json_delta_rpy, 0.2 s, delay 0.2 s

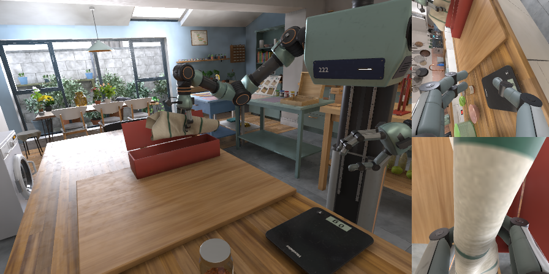R 522 -454 190, 7 0 -100, -5 -100 0, 6, tips 0 -11 142, 12 11 145, -12 14 146. L 361 142 186, 55 -65 -52, -41 33 -85, 44, tips 0 31 146, 12 -30 147, -12 -30 147. Base. Camera 1006 386 463, -55 -78 -31, -80 59 -6

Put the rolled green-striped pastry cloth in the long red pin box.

{"right": {"position": {"x": -0.9, "y": -14.1, "z": -21.4}, "rotation": {"roll": 0.2, "pitch": 1.3, "yaw": -1.4}, "grip": 0.00}}
